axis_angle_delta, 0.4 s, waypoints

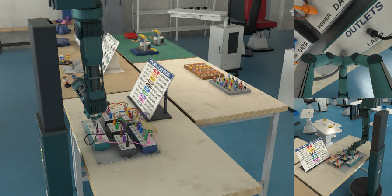R 139 247 901, 2 5 -100, -97 -23 -3, 0, tips 0 -9 137, 5 3 135, -8 5 137. Base. Camera -272 -1488 1744, 36 85 -37, 92 -39 0

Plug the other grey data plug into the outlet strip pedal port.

position: 0.0 -0.2 -0.5; rotation: -0.95 0.32 0.00 3.1; gripper: 0.1; thumb: 0.0 1.4 -1.1; index: -1.4 -0.8 -1.3; middle: 1.8 -1.1 -1.6
base: 0.0 0.0 0.0
